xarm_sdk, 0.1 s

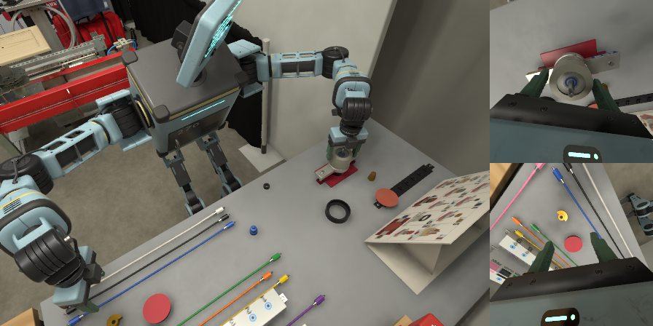R 536 -503 181, 0 0 -100, -90 44 0, 70. L 534 337 96, 0 0 -100, 47 88 0, 82. Base. Camera 921 -314 884, -54 34 -77, 57 82 -4
right.set_servo_cartesian([536.4, -502.7, 181.4, -180.0, 0.0, -116.2])
right.set_gripper_position(539)
left.set_servo_cartesian([534.0, 336.9, 95.9, 179.7, 0.0, 152.2])
left.set_gripper_position(631)
base.move(0.0, 0.0, 0.0)

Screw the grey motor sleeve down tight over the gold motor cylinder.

right.set_servo_cartesian([536.5, -502.7, 181.5, -180.0, 0.1, -116.2])
left.set_servo_cartesian([534.2, 336.9, 96.1, 180.0, 0.4, 177.2])
base.move(0.1, 0.1, 0.0)
